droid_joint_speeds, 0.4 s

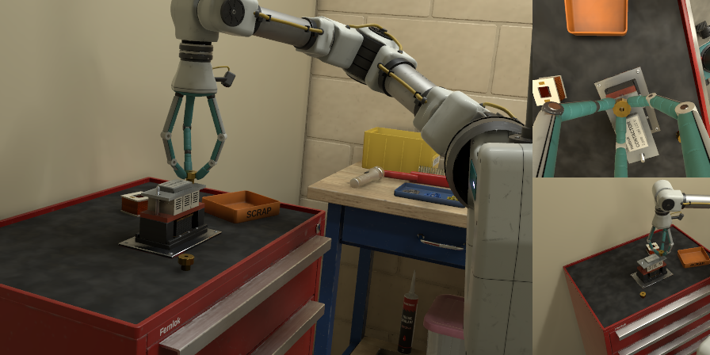R joints 126 53 -101 107 111 -98 -65, 557 -273 116, 0 0 -100, -48 88 0, 18, tips 0 -16 199, 15 7 199, -12 7 198. Torso joints 295. Base. Camera 154 866 392, 22 -95 -22, -97 -24 7

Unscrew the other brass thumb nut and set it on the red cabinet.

[-0.14, 0.02, 0.19, 0.00, -0.05, -0.09, -2.11, 0.98, 0.000, 0.000, 0.000, -0.001, 0.002, -0.001, -0.003, 0.000, 0.000, -0.002, 0.000, 0.000, 0.000]
